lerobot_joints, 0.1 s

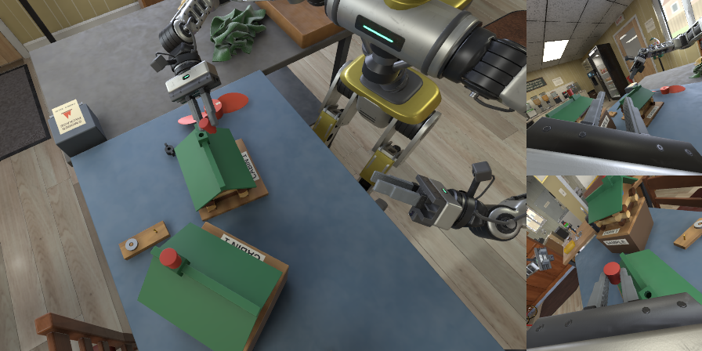R joints 53 66 -49 110 -63 47 -15, 475 -160 217, 34 83 -44, 74 -53 -41, 21. L joints -50 73 33 129 4 37 -153, 354 205 259, 45 -88 15, -64 -43 -63, 34. Torso joints 357. Base. Camera 673 261 771, -31 -37 -88, -72 69 -4
{"right_j1.pos": 53.2, "right_j2.pos": 66.2, "right_j3.pos": -49.2, "right_j4.pos": 109.6, "right_j5.pos": -63.2, "right_j6.pos": 47.0, "right_j7.pos": -15.4, "right_grip.pos": 19, "left_j1.pos": -50.0, "left_j2.pos": 72.8, "left_j3.pos": 33.4, "left_j4.pos": 129.3, "left_j5.pos": 3.7, "left_j6.pos": 37.3, "left_j7.pos": -152.6, "left_grip.pos": 31, "t1.pos": 357.2, "forward.pos": 0.0, "left.pos": 0.0, "turn_left.pos": 0.0}

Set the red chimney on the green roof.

{"right_j1.pos": 48.3, "right_j2.pos": 69.0, "right_j3.pos": -45.3, "right_j4.pos": 107.6, "right_j5.pos": -60.5, "right_j6.pos": 47.4, "right_j7.pos": -35.1, "right_grip.pos": 1, "left_j1.pos": -50.0, "left_j2.pos": 72.8, "left_j3.pos": 33.4, "left_j4.pos": 129.3, "left_j5.pos": 3.7, "left_j6.pos": 37.3, "left_j7.pos": -152.7, "left_grip.pos": 31, "t1.pos": 357.2, "forward.pos": 0.1, "left.pos": 0.0, "turn_left.pos": 0.0}
